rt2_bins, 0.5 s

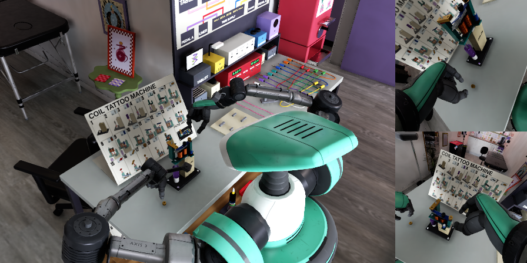R 462 -172 1116, 2 41 -91, 100 8 6, 14, tips 15 26 125, 15 67 125, 7 43 74, -10 40 66, -21 39 60. L 423 48 977, -9 3 -100, -82 57 9, 11, tips 15 -28 124, 15 -65 126, 7 -43 74, -10 -41 66, -21 -39 60. Base. Camera -223 566 1950, 51 -56 -65, -74 -67 0

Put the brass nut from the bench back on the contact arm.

0 128 132 111 134 130 116 219 128 128 128 128 128 128 128 128 128 128 128 128 128 128 128 128 123 104 119 108 101 226 128 128 128 128 128 128 128 128 128 128 128 128 128 128 128 128 128 128
